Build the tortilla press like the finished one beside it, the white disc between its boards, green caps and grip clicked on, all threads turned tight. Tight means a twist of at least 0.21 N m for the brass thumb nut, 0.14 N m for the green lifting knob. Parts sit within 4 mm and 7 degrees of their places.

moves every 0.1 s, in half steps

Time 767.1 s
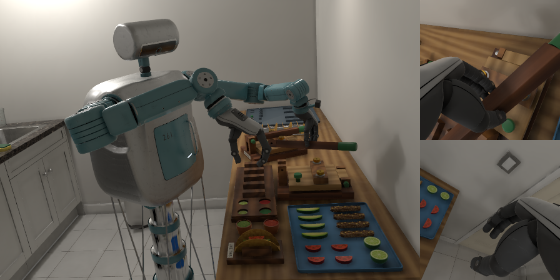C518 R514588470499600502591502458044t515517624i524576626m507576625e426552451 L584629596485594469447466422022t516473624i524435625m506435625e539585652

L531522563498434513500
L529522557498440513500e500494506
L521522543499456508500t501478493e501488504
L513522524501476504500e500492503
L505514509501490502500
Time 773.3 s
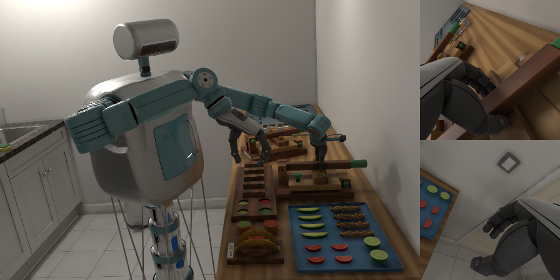C518 R514588470498600502591502458044t515517624i524576626m507576625e426552451 L597656606499600500484500401038t515480624i524427625m506426626e541593629

L499458498500504500500
L489450491500520500500
L476454484500540500500e504478550
L466460477500556500500
L461466473501562502500
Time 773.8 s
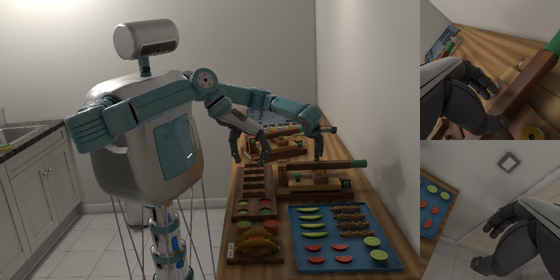C518 R514588470498600502591502458044t515517624i524576626m507576625e426552451 L592645603500600500459500409038t515480625i524427625m506426626e542588640

L461468470500564500500
L461468470500566500500
L461466470498566501500
L461466470498566501500
L461466470498566501500e492472542
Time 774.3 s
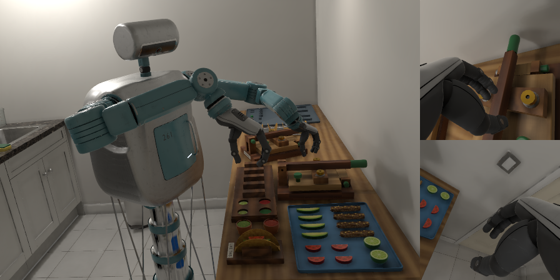C518 R514588470498600502591502458044t515517624i524576626m507576625e426552451 L582636595500600500414500449038t515480625i524427625m506426626e539584652

L461468470500564500500
L461468470500564500500
L462466472498566501500
L462466472498566501500
L462468472498564501500
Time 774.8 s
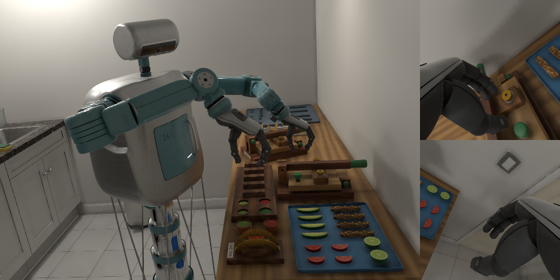C518 R514588470498600502591502458044t515517624i524576626m507576625e426552451 L571627587500600500400500507038t515480625i524427625m506426626e536578662

L464468471500562500500
L466470474500558500500
L474476480498544501500
L484484488498530501500
L492494494500516500500
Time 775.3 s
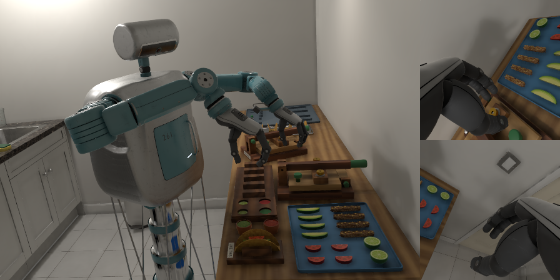C518 R514588470498600502591502458044t515517624i524576626m507576625e426552451 L564620582500600500414500550038t515480625i524427625m506426626e534574668

hold
hold
L500500500
hold
B499505504
B498513510
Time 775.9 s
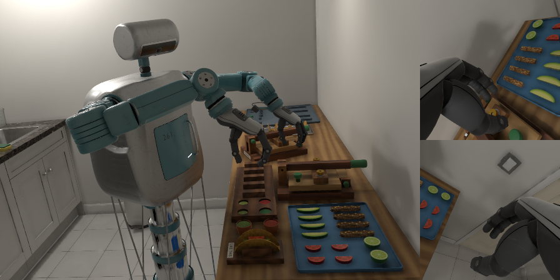C518 R515588471499600502591502459044t515517624i524576626m507576625e427552451 L563620583501600500414500552038t515480625i524427625m506426626e534574669

B496522518
B494530525
B493538531
B491545536
B490551542
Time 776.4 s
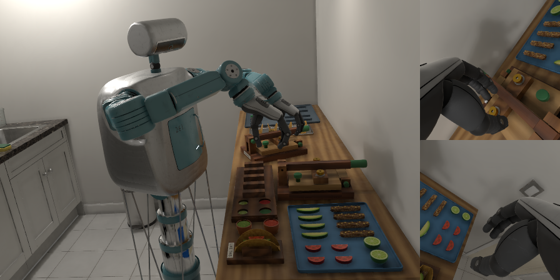C518 R534588501498600502595502470044t515517624i524576626m507576625e446552469 L569620618501600500409500541038t515480625i524427625m506426626e530574696

B488556546
B487560550
B486563552
L498500501 B486565554
B486566555
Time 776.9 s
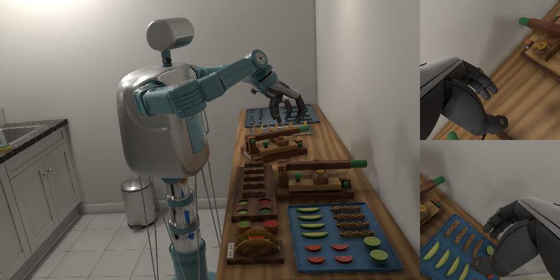C518 R558588557498600501599502489044t515517624i524576626m507576625e477552507 L569620679500600500403500522038t515480625i524427625m506426626e516574746

B486566554
B486564553
B487562551
B488558548
B489553543
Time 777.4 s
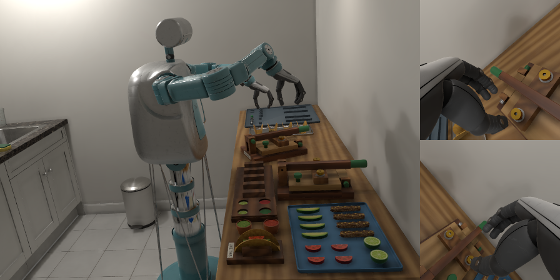C518 R570588617498600500600502509044t515517624i524576626m507576625e501552552 L556620738500600500400500503038t515480625i524427625m506426626e490574794

B490547539
B492540533
B494533527
B495525521
B497516514
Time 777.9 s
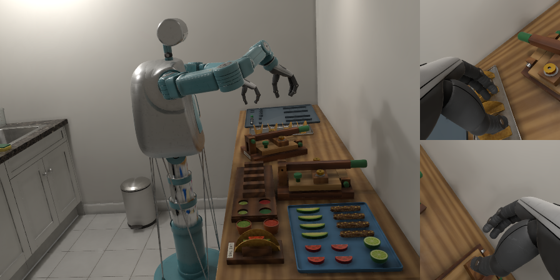C518 R571588650498600500598502520044t515517624i524576626m507576625e511552581 L545620769501600500400500492038t515480625i524427625m506426626e471574820

B499507506
B501504503
B505508507
B509517515
B512526523
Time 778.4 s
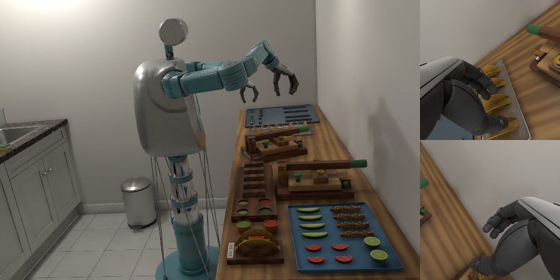C518 R574588660498600501597502524044t515517624i524576626m507576625e515552589 L543620778500600501401501488038t515480625i524427625m506426626e468574826

B515533529
B518539535
B521545540
B523551544
B525555548
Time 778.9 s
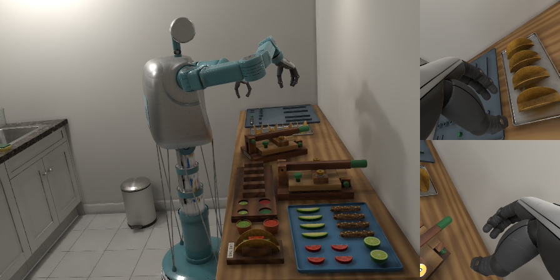C518 R585588707498600500593502538044t515517624i524576626m507576625e536552624 L537620818500600500404500473038t515480625i524427625m506426626e456574853

B526558551
B527560553
B528562554
B528562555
B527561554
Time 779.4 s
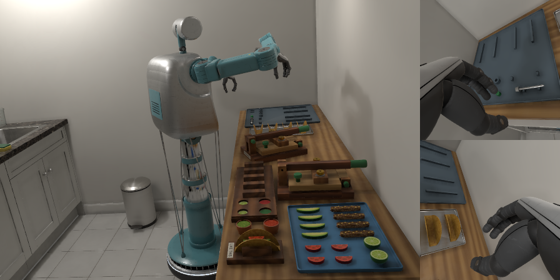C518 R589588773498600499583502556044t515517624i524576626m507576625e558552681 L519620872500600500411500454038t515480625i524427625m506426626e432574888

B526559552
B525556549
B523551545
B521546541
B519541536
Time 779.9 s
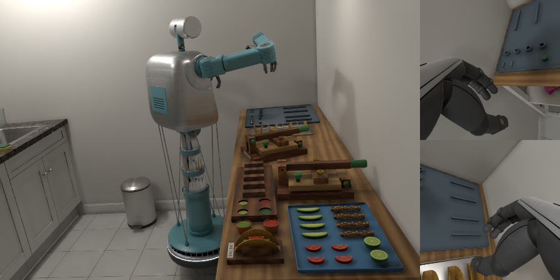C518 R581588829498600499571502570044t515517624i524576626m507576625e567552735 L494620914500600500421500439038t515480625i524427625m506426626e405574915

B517534531
B513527525
B509519518
B506512510
hold
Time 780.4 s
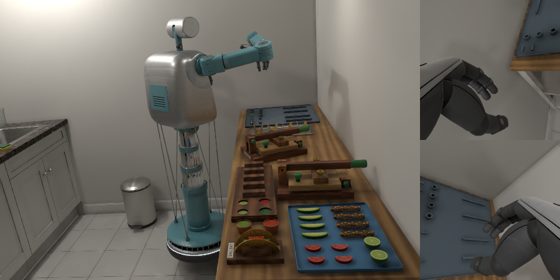C518 R575588851498600499566502575044t515517624i524576626m507576625e568552760 L482620930500600500425500433038t515480625i524427625m506426626e391574926

hold
hold
hold
hold
hold
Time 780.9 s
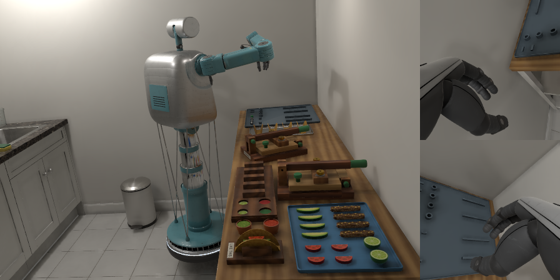C518 R575588850498600499566502575044t515517624i524576626m507576625e568552760 L483620929500600500425500433038t515480625i524427625m506426626e392574926

hold
hold
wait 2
Rt500499500i500502500m500499500
Rt500492501i498510501m499489495
Rt500482501i495520501m498472476
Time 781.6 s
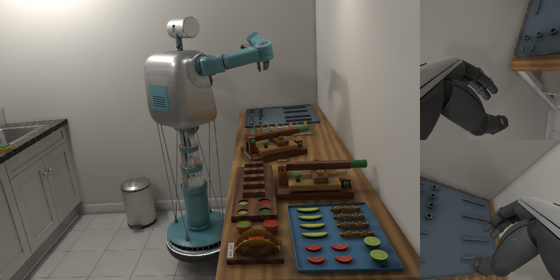C518 R575588850498600499566502575046t515516625i524579626m506574624e568552760 L483620929500600500425500433038t515480625i524427625m506426626e392574926

Rt500475499i493525498m499471461
Rt500478498i494519497m501480458
Ri496510497m501495476
Ri498504499m500497490
Rm500499494
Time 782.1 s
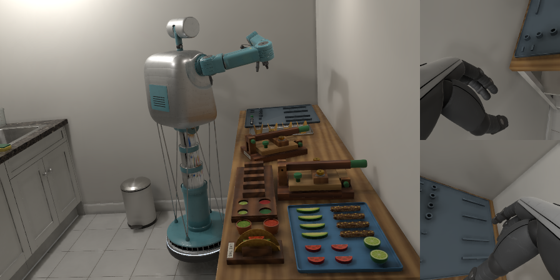C518 R575588850498600499566502575071t515489623i516605624m506544579e568552760 L483620929500600500425500433038t515480625i524427625m506426626e392574926

Rt500499500
hold
R498500501
R495504507503500503500
R488510516507498508500
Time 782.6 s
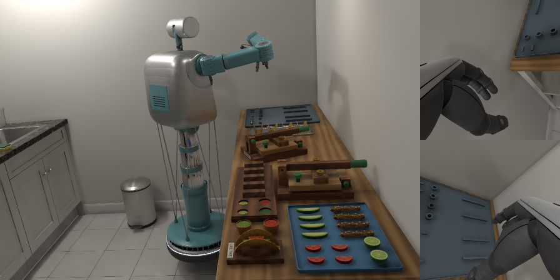C518 R575589851497600500566502575072t515488623i516606624m506543574e568553760 L483620929500600500425500433038t515480625i524427625m506426626e392574926

R478516527510498515500
R469520538513498521500e501506513
R460524548518498527500e500508516
R451526556523498533500e502514517
R443528563524500540500e503522521
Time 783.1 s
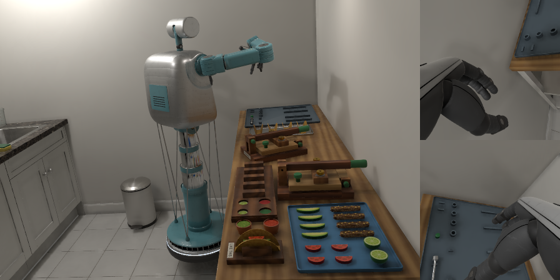C518 R565594862477596513564505577072t515488623i516606624m506543574e569556764 L483620929500600500425500433038t515480625i524427625m506426626e392574926

R436524567528502547500e501522526
R432520571531504553500e501530526
R430512572533506559500e500530527
R433510572531510566500e498536531
R439502572532516570500e496536532
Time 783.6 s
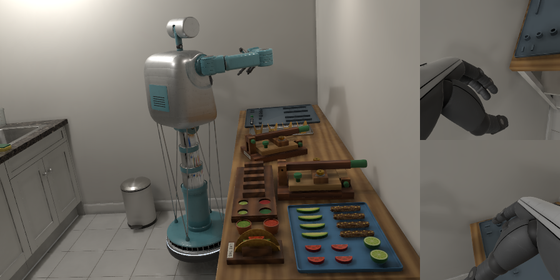C518 R546597882436567538562516576072t515488623i516606624m506543574e569563772 L483620929500600500425500433038t515480625i524427625m506426626e392574926

R449498569532520576500e495540531
R460492564532522579500e494544532
R478490559530526580500e491546532
R495492552530532586500
R515492548529538594500
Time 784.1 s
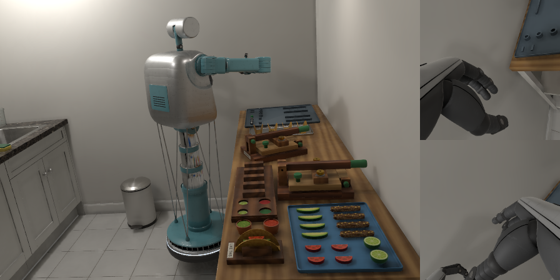C518 R536593900424497565559540570072t515488623i516606624m506543574e567574781 L483620929500600500425500433038t515480625i524427625m506426626e392574926

R540494545524542609500e479556537
R567502543521548630500e475554541
R582518539521552652500e467558547
R583540537522550662500e455568552
R567560534523546663500e444576554
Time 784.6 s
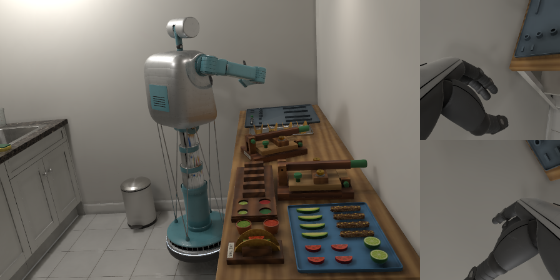C518 R556593911510433574511574566072t515488623i516606624m506543574e559590792 L483620929500600500425500433038t515480625i524427625m506426626e392574926

R546578529526542658500e433578551
R526594520526538648500
R509606511524536636500
R494614500520538623500
R484620490517540613500
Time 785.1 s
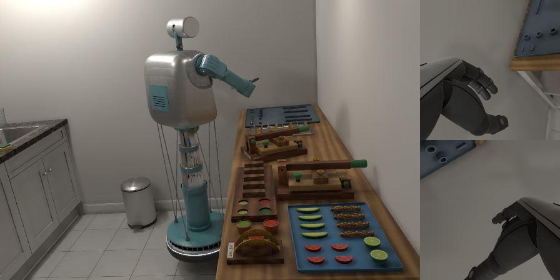C518 R566622914591496542461531587072t515488623i516606624m506543574e541609802 L483620929500600500425500433038t515480625i524427625m506426626e392574926

R476620481510540603500
R472614474505538591500
R472598471502536575500
R475580471500530558500e476518503
R480556477499522541500
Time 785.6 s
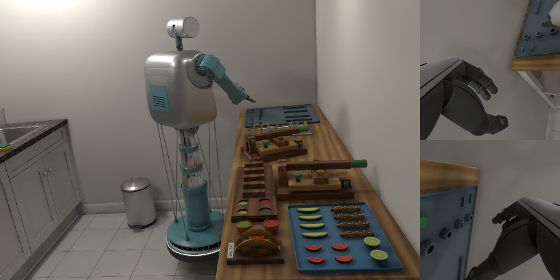C518 R558652906577563514482501598072t515488623i516606624m506543574e528617804 L483620929500600500425500433038t515480625i524427625m506426626e392574926

R488532486497512524500
R493512495
hold
R500500500500500500500
hold
Rt500503501i500498500
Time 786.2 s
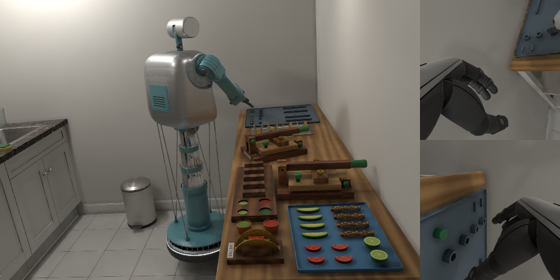C518 R556657904570571509487500599072t515488623i516606624m506543574e527618805 L483620929500600500425500433038t515480625i524427625m506426626e392574926

R500514500t500509502i499493502
R502532499t500513501i499488501
R500548500t500512500i500485501e495500504
R498558501t500510499i500488500e502492509
R501552502t500510500i500489500e505488512
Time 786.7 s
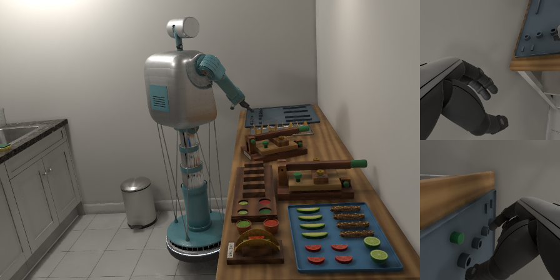C518 R556668904570571509488500599047t515504624i515588625m506543574e527618806 L483620929500600500425500433038t515480625i524427625m506426626e392574926

R500540500t500513500i500488500e504490510
R500520500t500514500i500488500e502494506
R500508500501500502500t500511500i500488500e501498502
Rt500509500i500495500
Rt500507500i500495500
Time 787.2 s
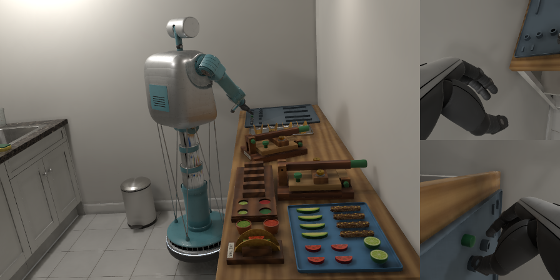C518 R556672904570571509488500599023t515521624i515573625m506543574e527616807 L483620929500600500425500433038t515480625i524427625m506426626e392574926

Rt500502500i500496500
Rt500503500
Rt500503499i500495499
R500512500t500501500i500499500e500496506
R498526501499502498500t500501500i500498500e496492514
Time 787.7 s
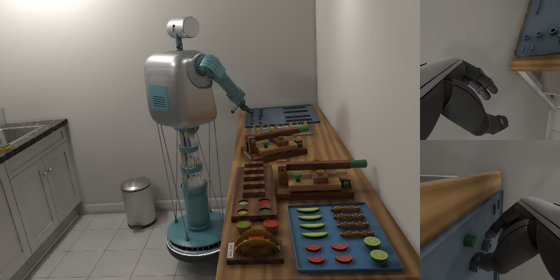C518 R556674904570571509488500599017t515525624i515569625m506543574e527616807 L483620929500600500425500433038t515480625i524427625m506426626e392574926

R500530503t500504499i500495499m500500498e492492518
R500528503t500500501i499500500m500500501e489492515
R500518500t500499500i500501500
hold
Rt500499500i500501500
hold
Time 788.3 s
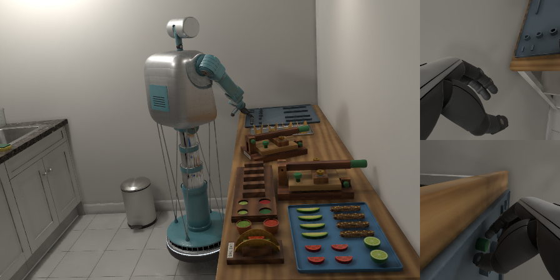C518 R556678905570571508488500599017t515524624i515569625m506543575e525615810 L483620929500600500425500433038t515480625i524427625m506426626e392574926

Rt500501500i500499500
Rt500505500i500496500
hold
Rt500505500i500495500
Rt500504500i500495500
Rt500504500i500495500
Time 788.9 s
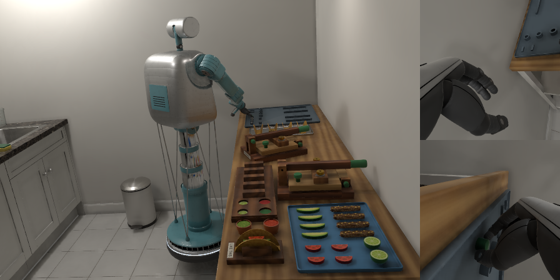C518 R556678905570571508488500599008t515530624i516564626m506543575e525615810 L483620929500600500425500433038t515480625i524427625m506426626e392574926

Rt500504500i500495500
Rt500501499i500498499
Rt500505498i500494498m500500498
Rt501510497i501490497m500500497
Rt501512497i502490497
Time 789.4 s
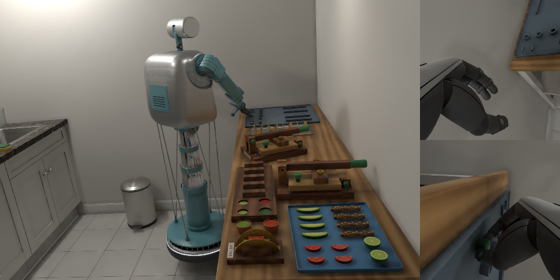C518 R556678905570571508488500599006t515531624i515561625m506543573e525615810 L483620929500600500425500433038t515480625i524427625m506426626e392574926

Ri502490497m500500497
Rm500500497
Rm500500497
Rt501511497i501490497m500500497
hold
Rm500500497 Lt500502500i499496501m500502499
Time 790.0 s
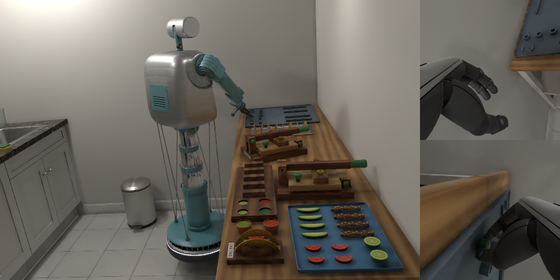C518 R556678905570571508488500599005t515532624i516561625m506544568e525615810 L483620929500600500425500433038t515480625i524427625m506426626e392574926

Lt500511501i497487502m499515490
Rm500500497 Lt500522501i495476501m499528471
Lt501528499i493473498m500527461
Rm500501497 Lt501522497i494481496m501513464
Lm501502478
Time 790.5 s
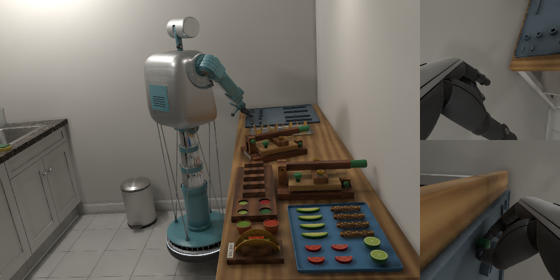C518 R556678905570571508488500599006t515532624i516561625m506544564e525615810 L483620929500600500425500433065t515508624i517398625m506456587e392574926

Lm500501489
Lm500501494
hold
Lt500501500
hold
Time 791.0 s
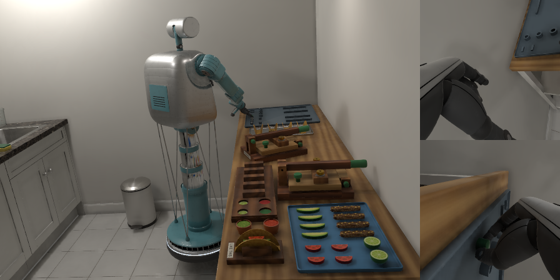C518 R556678905570571508488500599006t515532624i516561625m506545563e525615810 L483620929500600500425500433070t515512623i516397625m506456574e392574926

R501494502 L505504496500502500500t500490502i500505501
R503476500500498500500e522494492 L521514484500506500500t500484502i500510501
R511456498500494500500e541488480 L542528469500514500500t500484499i500511500
R529438496500486500500e561480470 L560540453500520500500t500489494
R544426496500478500500e573468465 L572548442500524500500t500490488i500507492
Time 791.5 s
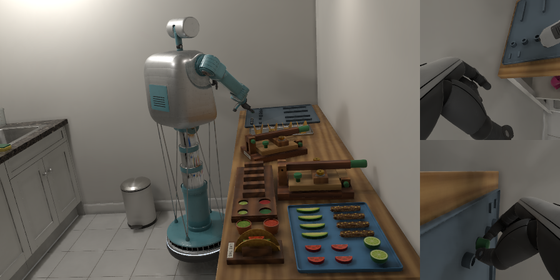C518 R560668904570570513481500598006t515532624i516561625m506545563e533612807 L492627921500600500418500442045t516494621i516410625m506456574e399578927

R553420494500474500500e577456464 L579552439500526500500t501490484i500511484
R556418494500472500500e576444468 L581552437500526500500t500490487i500511483
R557418495500472500500e571434472 L578554437500526500500t501488492i501510488
R557418495501472502500 L578554437500528500500t500489497i501510496
R551424495501474502500 L579554439499528498500t501489499i501510499
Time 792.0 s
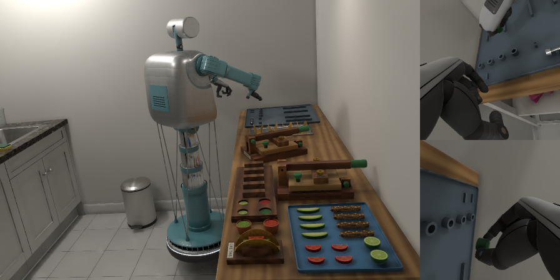C518 R575646904564570531457500590006t515532624i516561625m506545563e552597798 L513641905499600500407499464020t517477606i517428608m506456574e421589925

R546432495500478500500 L579552439500526497500t500500499i500501500
R534448497498484501500 L578552437500526497500t500505500i500499500
R523466499498490501500 L578554437500526500500t500502500i500504500e579524463
R511484501 L579554439500526500500t500499500i500505500e581518459
L580552440502526499500t501496500i501505500e578518453
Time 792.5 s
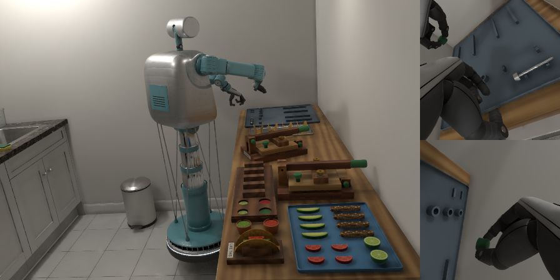C518 R581636903561570537448500585006t515532624i516561625m506545563e559584796 L535656888499600500401499488016t517476606i517433608m506456574e442596916

L579552439499526498500t500496500e577520446
L578552440499526498500t500496500i500501500e576516438
L575554443499526498500t500499500i500501500e574512430
L566550450500522497500t501497499i501506498m500500498e564512431
L539548471502512499500t501499500i500501500m500500501
